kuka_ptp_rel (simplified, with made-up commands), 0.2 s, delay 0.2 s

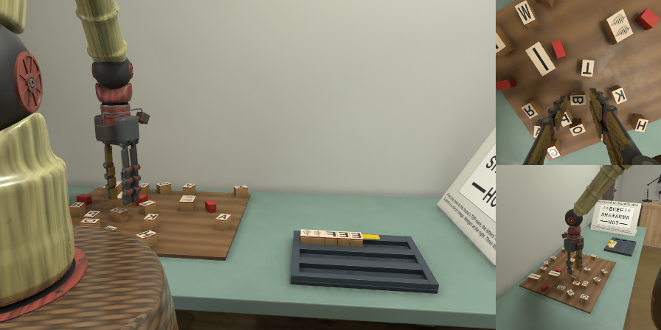R joints 5 24 32 87 0 37 -147, 613 -44 75, -1 0 -100, -62 -79 0, 44. Torso joints 231. Base. Camera -392 -195 386, 96 -14 -25, -14 -99 0

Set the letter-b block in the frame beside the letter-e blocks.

PTP_REL {A1 -0.11, A2 1.24, A3 0.50, A4 -0.58, A5 -0.01, A6 -1.11, A7 -0.14}
